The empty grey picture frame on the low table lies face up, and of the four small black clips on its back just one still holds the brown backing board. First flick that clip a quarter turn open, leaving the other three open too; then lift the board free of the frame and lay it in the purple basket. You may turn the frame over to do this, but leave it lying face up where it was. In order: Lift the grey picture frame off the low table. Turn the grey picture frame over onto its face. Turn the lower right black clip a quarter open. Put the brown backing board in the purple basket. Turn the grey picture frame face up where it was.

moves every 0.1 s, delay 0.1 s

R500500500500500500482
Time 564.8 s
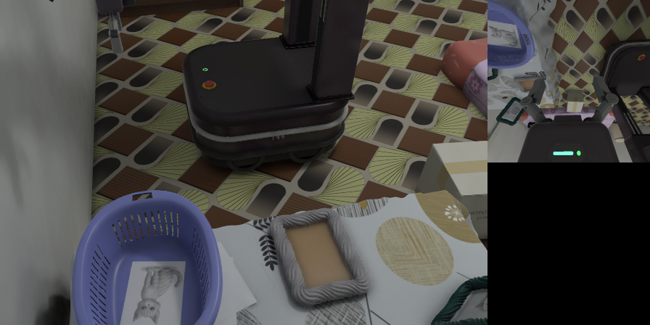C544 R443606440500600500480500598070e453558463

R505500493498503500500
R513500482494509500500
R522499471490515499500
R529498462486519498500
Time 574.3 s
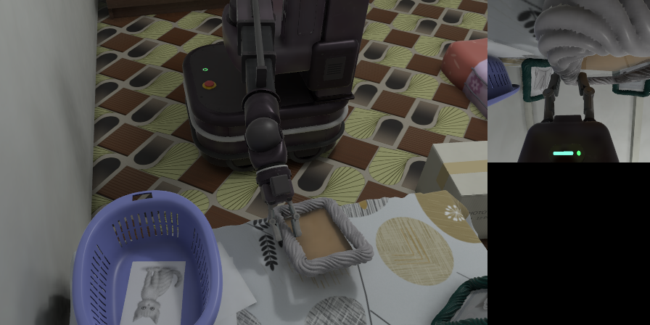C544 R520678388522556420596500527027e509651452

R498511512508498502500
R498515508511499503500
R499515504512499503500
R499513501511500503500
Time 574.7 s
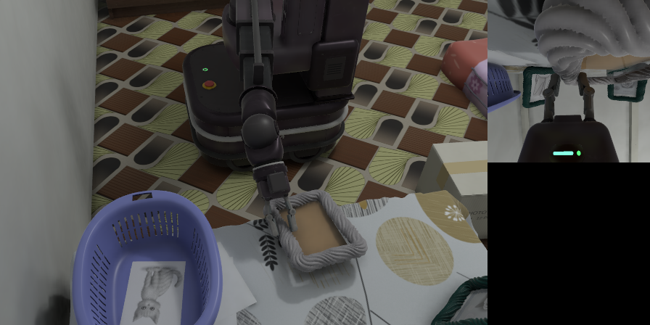C544 R519682393523564427595501530027e508651453

R500511500509500503500
R500508500507500502500
R500505501505500501500
R500502501
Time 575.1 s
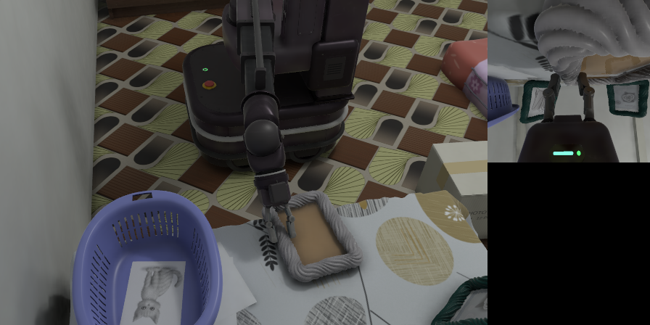C544 R519687393520574436595501531027e509651449

hold
hold
R500501500500500500521
hold
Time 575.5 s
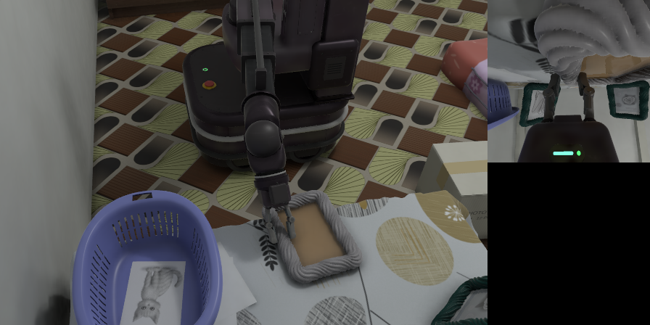C544 R519688393520576438595500531027e510650448

hold
hold
hold
hold
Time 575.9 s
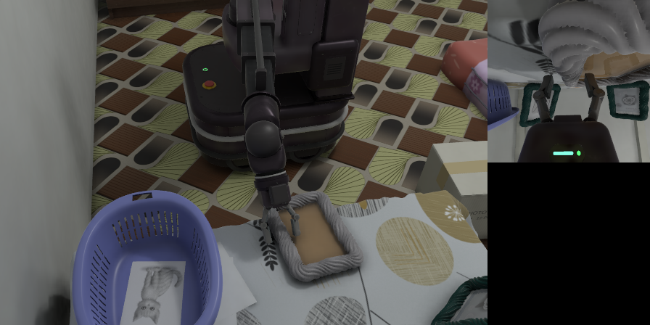C544 R519688393520576438595500531048e510651448

R500494500495500498500
R500484500487500496500
R502477507481496499500
R506476518478489508500
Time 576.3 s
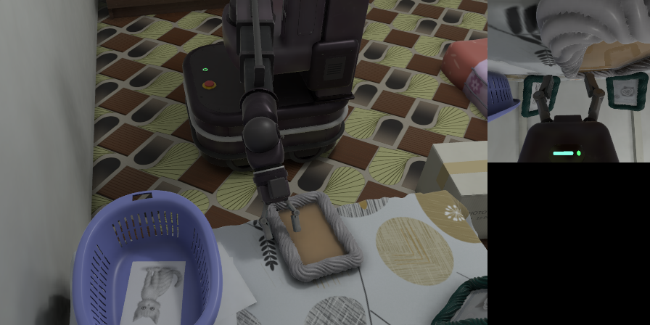C544 R519683394523567429595501531048e509651451

R507479525479483518522
R507486525482480525500
R506492522485480529500
R506496521488480531500
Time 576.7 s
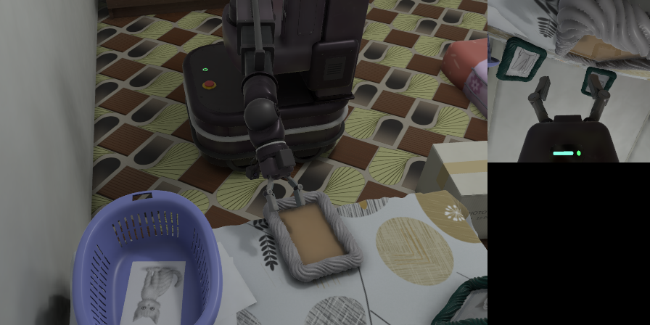C544 R522676404526552418578539549062e509651467

R505498521489480531500
R505499520490480531500
R505500519490481532500
R505500519490481532500
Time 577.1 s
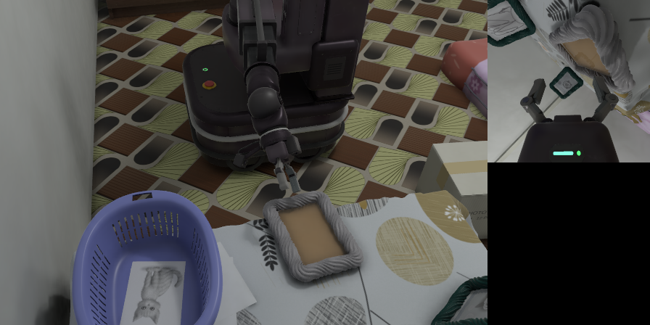C544 R524675413526550418533576557070e511651477

R505500517491482528500
R504500513493486523500
R502500508495491515500
R501500503498496506500
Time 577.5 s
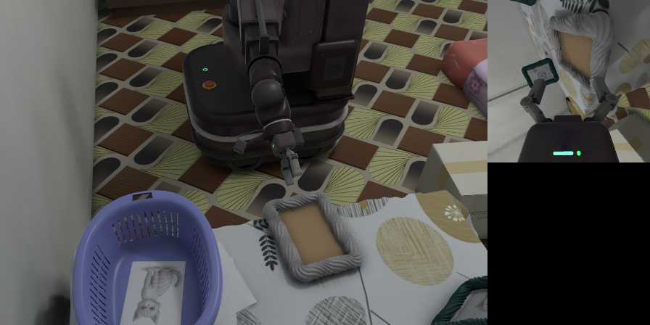C544 R526675420526550418488587549070e513651484

hold
R500500500
hold
R499502500
R500508500e500508500
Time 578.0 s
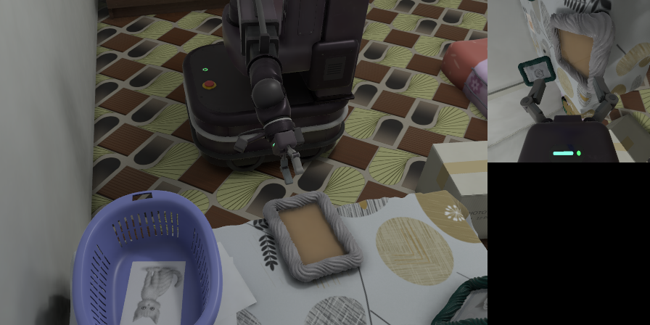C544 R526675420527550418485587548070e513651485

R500516500e500516500
R500523500e501520499
R500528500e501522498
R500528500e501522498
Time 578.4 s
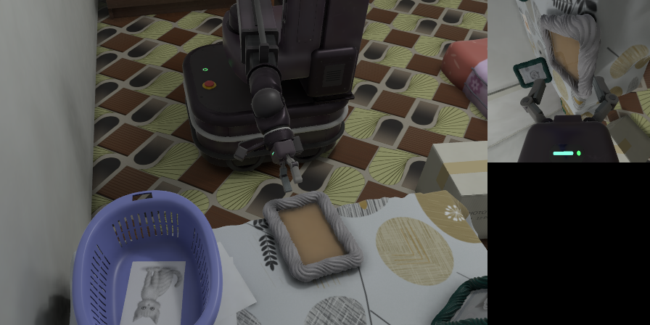C544 R526683420526551418484586548070e513657485

R500526500e500521499
R500523500e500521500
R500518500e500521502
R500510500e500513501
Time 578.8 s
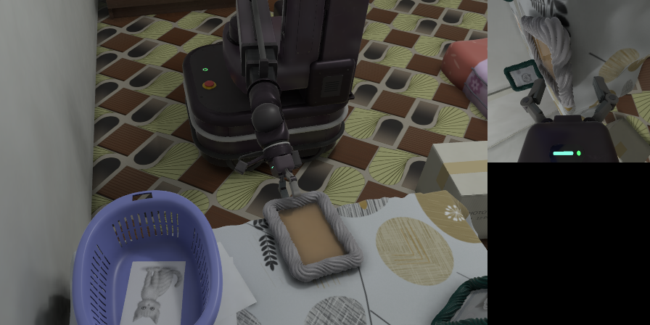C544 R526693420526551418484586548070e513667484

hold
hold
hold
hold
R502499492
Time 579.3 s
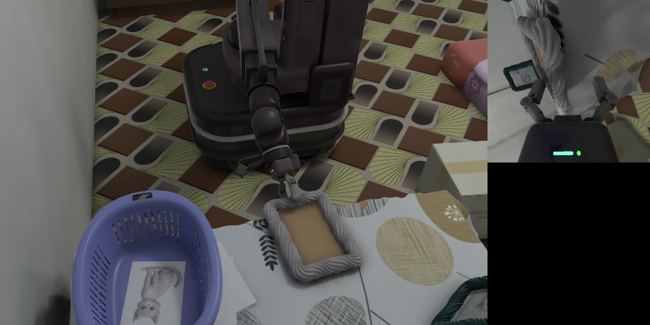C544 R526695420527550418485587548070e513670485

R505498484499500500500
R505496482498500499500
R504495486497500499491
R502493494496500499500
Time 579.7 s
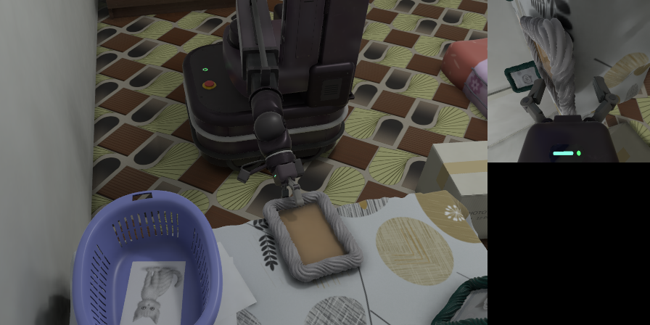C544 R528694415527548417485588546070e514670480

R500491500495500498482
R498490504494500498500
R498490506494500499487
R498490506494500498500
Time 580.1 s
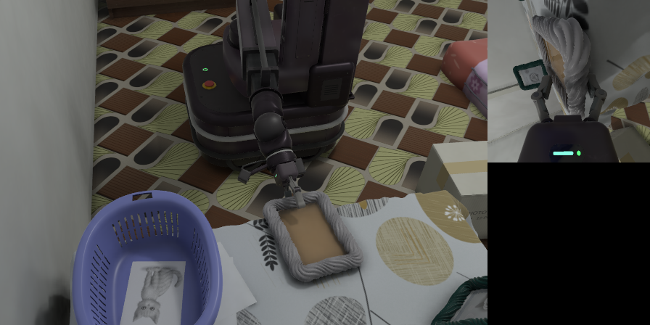C544 R528690414528541413487591539051e514670480

R498490505495500498487
R498491504495500498500
R499491503494500498491
R500492502494500498500
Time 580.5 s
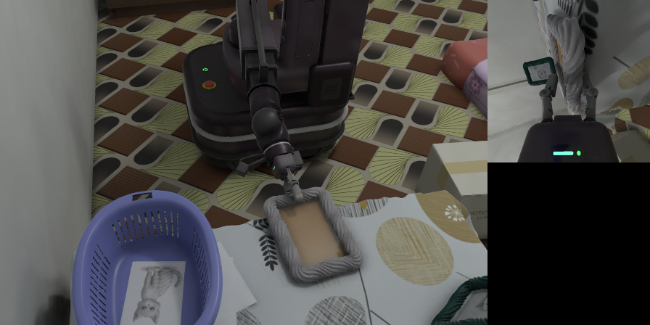C544 R527686416529534410490594532034e513670484

R500492502495500499493
R500492501496500499500
R500493500497500499476
R500495500498500499500
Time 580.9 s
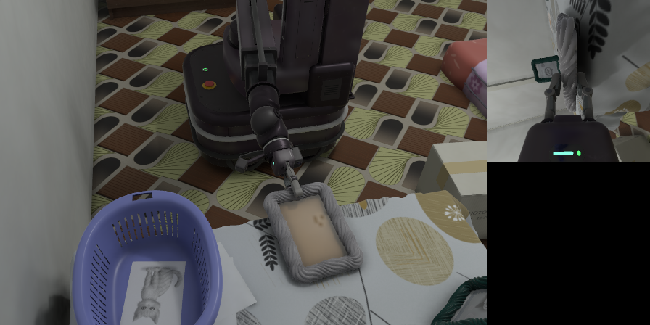C544 R527683417529526408492597525023e512670486

R500497501
hold
R500499500499500500500
hold
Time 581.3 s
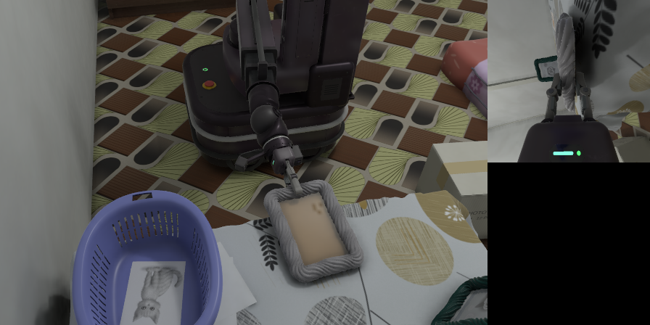C544 R527682417530524408493597523018e512670487

hold
hold
R501489498494500498500
R501480497488500498500
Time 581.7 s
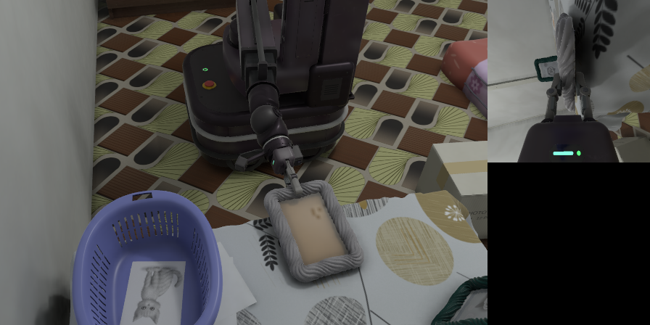C544 R527682417530524408492597523018e512670486

R500482498487499505500
R500486499487498513500
R500487499486498517500
R500488499486498519500
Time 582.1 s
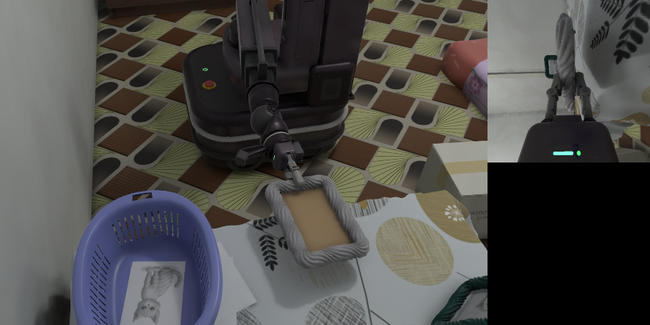C544 R528675416530510405484599505018e512670487

R500489499486499521500
R501489500486500522500
R501490501486500524500
R500492501486501527500
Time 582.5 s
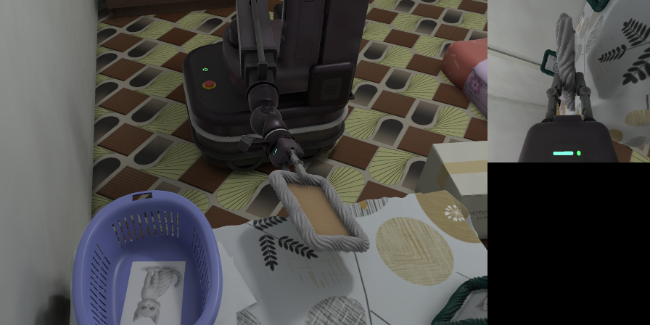C544 R528670415530500405455588485018e512670487

R499494500486501530500
R500496500487501533500
R500497500487502535500
R500497501488503535500
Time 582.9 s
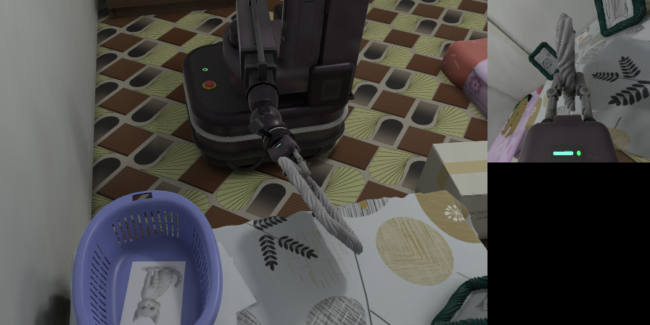C544 R528668416531494405422555471018e512670487

R500498501489503535500
R500499500489502536500
R499499500488502536500
R499499500488502535500
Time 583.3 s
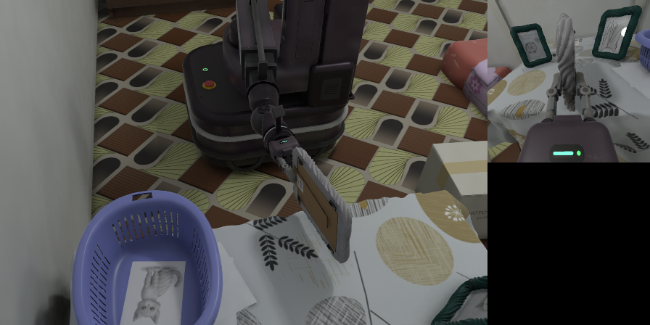C544 R528667416530494405405501470018e512670487

R500500500489502535500
R500502500489502536500
R500504500491502536500
R500507500492501536500
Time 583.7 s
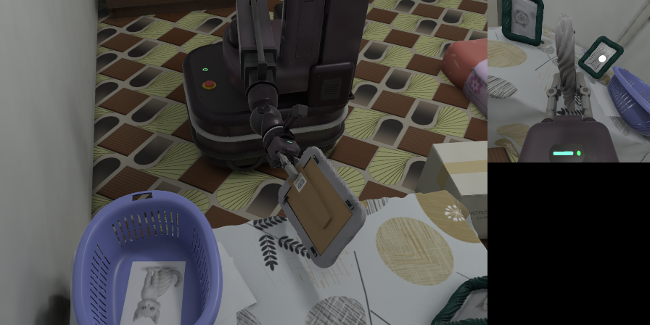C544 R528667416531495405419446477018e512670487

R500510500494500536500
R500512500496500537500
R500513501497499537500
R499515502498497536500
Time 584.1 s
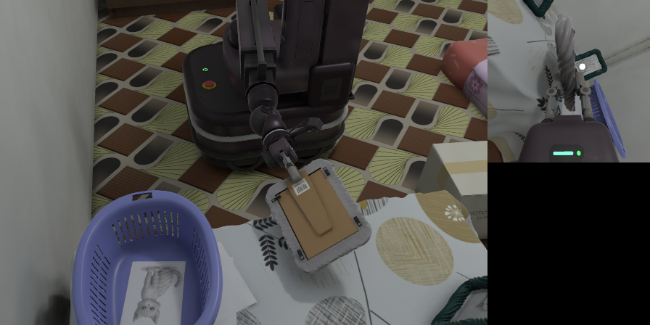C544 R528672416531503405461409484018e512670487

R499516502501497530500
R499518503506498519500
R499516503508499510510
R499511501506500504508
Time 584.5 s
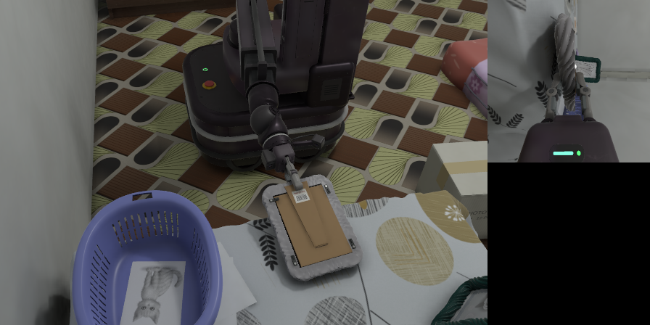C544 R527680417530519407504402481018e512670487

R500509500505500501514
R500508499504500501500
R500509498504500502516
R501509497505500502500
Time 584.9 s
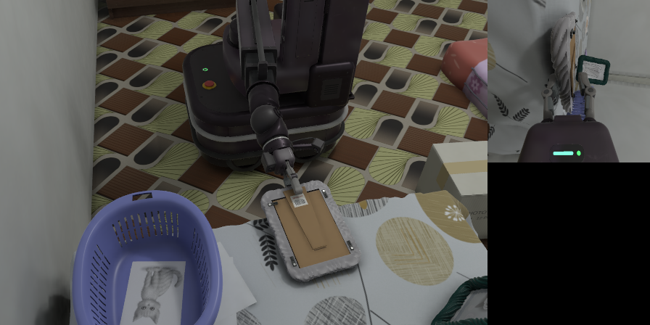C544 R527683417529528408508404474033e512670486

R502510496506500501514
R501510496506500501500
R501511496506500502515
R501510495506500502500
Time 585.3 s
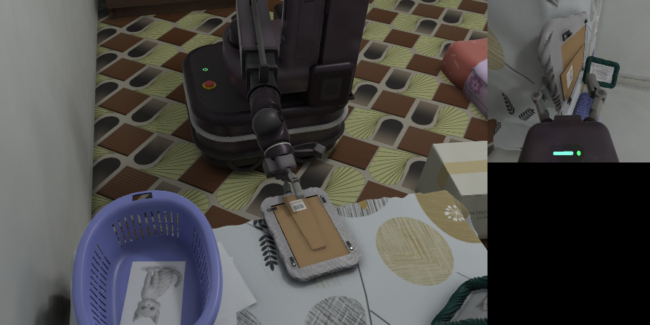C544 R528688415529536411511407466053e513670483

R500510498507500502513
R498511504508500503500
R497510511507500502500
R495507516504500501500
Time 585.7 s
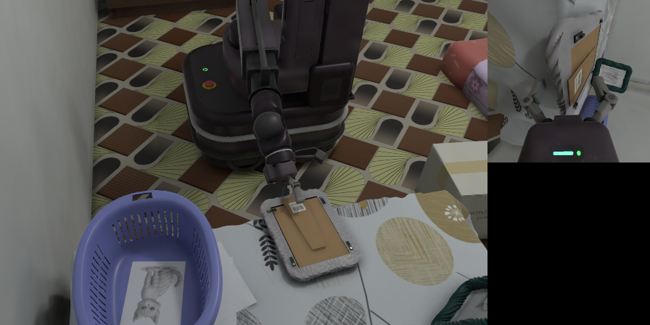C544 R528692415527546415514411457070e514670481

R495504515502500501500
hold
R500500501
hold
